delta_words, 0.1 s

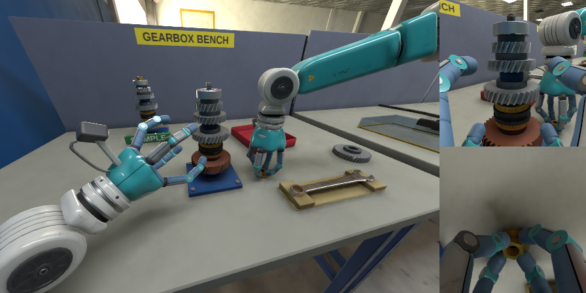R 118 243 328, 0 100 0, 79 0 -62, 14, tips 0 -13 122, 17 0 124, 0 15 122, -19 0 124. L -71 122 255, 60 -25 76, 45 -68 -58, 90, tips 0 52 123, 51 0 123, 0 -51 123, -51 0 123. Base. Camera 259, 0 46 89, 100 0 0

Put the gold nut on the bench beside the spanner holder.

R right 1 up 2 away 1 open 22t500478502i516500500m500519502r486500500 L right 0 open 1t500501500i500500500m500500500r500500500 B500500500
